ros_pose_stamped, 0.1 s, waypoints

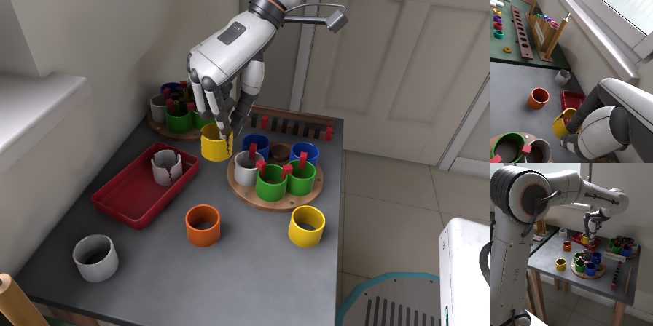R 629 24 122, 0 4 -100, 59 81 3, 0, tips 21 53 177, 24 71 178, 9 64 89, -14 60 80, -31 59 72. Base. Camera 432 476 493, 25 -70 -67, -93 -37 5
pose: {position: {x: 0.6294, y: 0.0236, z: 0.1222}, orientation: {x: -0.307, y: -0.951, z: -0.020, w: 0.007}}
gripper: {position: 0.0000}
thumb: {thumb_x: 0.0212, thumb_y: 0.0533, thumb_z: 0.1770}
index: {index_x: 0.0241, index_y: 0.0711, index_z: 0.1777}
middle: {middle_x: 0.0093, middle_y: 0.0636, middle_z: 0.0892}
ring: {ring_x: -0.0145, ring_y: 0.0598, ring_z: 0.0800}
little: {little_x: -0.0312, little_y: 0.0595, little_z: 0.0723}
base: {forward: 0.0000, left: 0.0000, turn_left: 0.000}

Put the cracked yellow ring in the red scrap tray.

pose: {position: {x: 0.6499, y: 0.0363, z: 0.1223}, orientation: {x: -0.349, y: -0.937, z: -0.027, w: -0.003}}
thumb: {thumb_x: 0.0232, thumb_y: 0.0717, thumb_z: 0.1708}
index: {index_x: 0.0259, index_y: 0.0601, index_z: 0.1736}
middle: {middle_x: 0.0093, middle_y: 0.0636, middle_z: 0.0890}
ring: {ring_x: -0.0145, ring_y: 0.0615, ring_z: 0.0790}
little: {little_x: -0.0305, little_y: 0.0595, little_z: 0.0721}
base: {forward: -0.0001, left: 0.0000, turn_left: 0.000}
